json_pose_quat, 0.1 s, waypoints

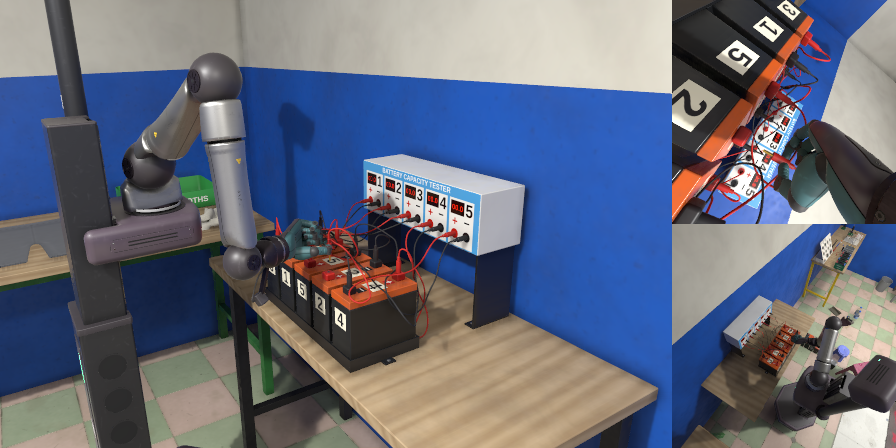R 374 -302 1069, 93 -35 -7, 35 93 4, 0, tips 18 36 105, 19 55 108, 7 45 63, -10 43 56, -22 41 51. Base. Camera -217 -1295 1502, 49 81 -32, 85 -52 -2
{"arm": {"position": [0.374, -0.302, 1.069], "rotation": [0.672, 0.145, 0.719, -0.108], "gripper": 0.000, "thumb": [0.018, 0.036, 0.105], "index": [0.019, 0.055, 0.108], "middle": [0.007, 0.045, 0.063], "ring": [-0.010, 0.043, 0.056], "little": [-0.022, 0.041, 0.051]}, "base": [0.000, 0.000, 0.000]}

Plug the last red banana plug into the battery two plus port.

{"arm": {"position": [0.370, -0.300, 1.044], "rotation": [0.674, 0.152, 0.716, -0.100], "thumb": [0.021, 0.057, 0.092], "index": [0.025, 0.033, 0.090]}}
